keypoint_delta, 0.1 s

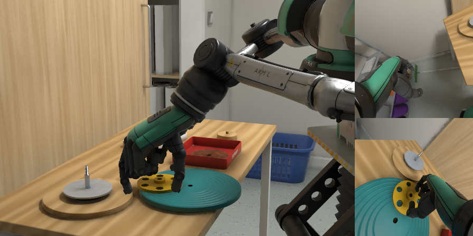R -41 439 1170, 1 100 0, -100 1 -3, 22, tips 16 21 106, 17 73 107, 6 43 74, -10 40 66, -22 39 59. L -43 292 721, 0 100 0, 100 0 5, 40, tips 15 -9 124, 15 -85 126, 6 -44 74, -10 -40 66, -21 -39 60. Base. Camera 1292, 0 25 97, 100 1 0

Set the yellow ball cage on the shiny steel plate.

R497509500505501501496501500t500499500i500499500m500500500r499500500l501499500 L500500500504500500495500500t500500500m500500500r500500500l500500500 B500500500
